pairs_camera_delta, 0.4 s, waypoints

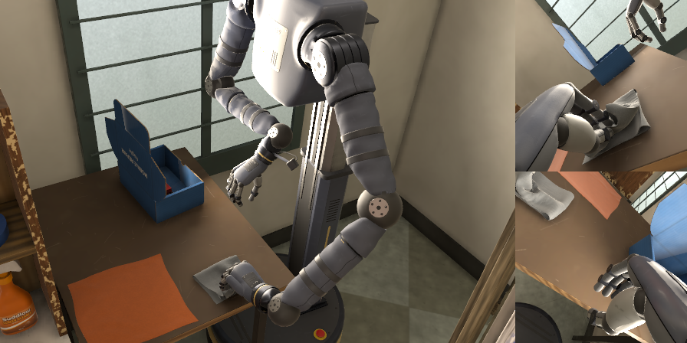R -36 84 1570, -10 77 63, -85 26 -46, 26, tips 15 26 125, 21 67 126, 4 67 125, -12 68 122, -27 70 109. L -57 287 1351, -40 39 83, 47 86 -17, 0, tips 17 -39 124, 24 -53 126, 3 -48 125, -13 -47 122, -27 -49 109. Base. Camera 1086, 7 -79 -61

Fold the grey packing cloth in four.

R: position x=+0 y=+0 z=+0 grip=-1 thumb thumb_x=+0 thumb_y=-1 thumb_z=+0 index index_x=+0 index_y=+0 index_z=+0 middle middle_x=+0 middle_y=+1 middle_z=+0 little little_x=+0 little_y=+1 little_z=+0 | L: position x=+0 y=-1 z=-1 rotation rx=+0.0 ry=+0.0 rz=-0.1 grip=+19 thumb thumb_x=-1 thumb_y=+12 thumb_z=+0 index index_x=-2 index_y=-13 index_z=+0 middle middle_x=+0 middle_y=-19 middle_z=+1 ring ring_x=+0 ring_y=-20 ring_z=+1 little little_x=-2 little_y=-21 little_z=+1 | base forward=+0 left=+0 turn_left=+0.0
